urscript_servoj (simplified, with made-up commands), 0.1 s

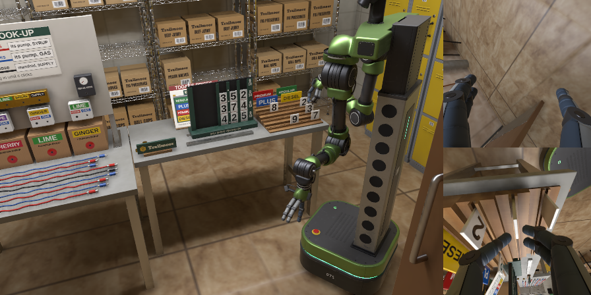R joints 29 -2 132 16 -89 -160, 458 -324 854, 21 38 -90, -83 55 4, 18, tips 0 -18 146, 12 17 147, -12 17 147. L joints 89 -17 121 0 -107 -1, 86 562 694, 1 59 -81, -2 -81 -59, 126, tips 0 75 145, 12 -74 147, -12 -74 147. Torso joints 501. Base. Camera -478 1674 1760, 56 -66 -49, -78 -62 -6
right: servoj([0.5023, -0.0368, 2.3098, 0.2848, -1.5456, -2.7863])
right: rq_move(219)
right: set_thumb([0.000, -0.018, 0.146])
right: set_index([0.012, 0.017, 0.147])
right: set_middle([-0.012, 0.017, 0.147])
left: servoj([1.5603, -0.3010, 2.1049, 0.0029, -1.8725, -0.0102])
left: rq_move(0)
left: set_thumb([0.000, 0.075, 0.145])
left: set_index([0.012, -0.074, 0.147])
left: set_middle([-0.012, -0.074, 0.147])
set_torso([0.501])
set_base([0.000, 0.000, 0.0000])

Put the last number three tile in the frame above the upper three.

right: servoj([0.5022, -0.0498, 2.2977, 0.2851, -1.5220, -2.7930])
right: set_index([0.012, 0.018, 0.147])
set_base([0.000, 0.000, 0.0004])
